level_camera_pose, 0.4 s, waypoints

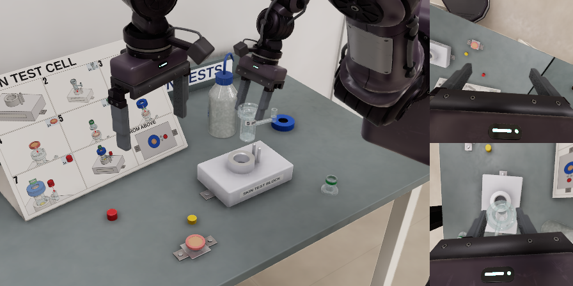R 101 643 1096, -23 95 -22, -70 0 72, 53. L -81 431 685, 0 100 0, -63 0 -78, 110. Base. Camera 844, 2 56 83, 100 -3 0
R525661524477595478430500572053 L480608421500600500437500422110 B500500500

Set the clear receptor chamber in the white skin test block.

R522670519481595474420500559051
